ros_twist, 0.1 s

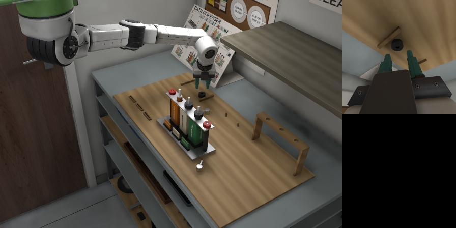R 976 157 71, 12 23 -97, -87 50 1, 39. Base. Camera 154 -934 950, 41 68 -61, 86 -51 0

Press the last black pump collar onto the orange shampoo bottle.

twist: {linear: {x: 0.000, y: 0.000, z: 0.000}, angular: {x: 0.00, y: 0.00, z: 0.00}}
gripper: {position: 0.039}
cmd_vel: {linear: {x: 0.000, y: 0.000}, angular: {z: 0.00}}
